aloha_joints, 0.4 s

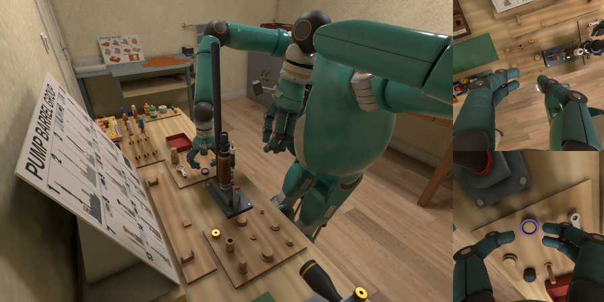R joints 115 26 -127 92 -70 39 -101, 451 -45 44, 4 0 -100, 100 -9 4, 39, tips 0 -29 129, 12 28 131, -12 28 130. L joints 75 99 -37 137 -74 89 -33, 336 286 332, 25 -2 -97, -8 -100 0, 28, tips 0 23 146, 12 -22 146, -12 -23 146. Torso joints 475. Base. Camera 542 733 617, -19 -82 -54, -97 23 -1
[1.311, 1.735, -0.639, 2.393, -1.296, 1.549, -0.578, 0.23, 0.000, 0.023, 0.146, 0.012, -0.022, 0.146, -0.012, -0.023, 0.146, 2.001, 0.453, -2.221, 1.597, -1.223, 0.683, -1.766, 0.31, 0.000, -0.029, 0.129, 0.012, 0.028, 0.131, -0.012, 0.028, 0.130, 0.475, 0.000, 0.000, 0.000]

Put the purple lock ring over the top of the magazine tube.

[1.311, 1.736, -0.639, 2.393, -1.296, 1.548, -0.579, 0.23, 0.000, 0.023, 0.145, 0.012, -0.022, 0.146, -0.012, -0.023, 0.146, 1.961, 0.433, -2.231, 1.568, -1.249, 0.660, -1.762, 0.31, 0.000, -0.029, 0.129, 0.012, 0.028, 0.131, -0.012, 0.027, 0.130, 0.475, 0.000, 0.000, 0.000]
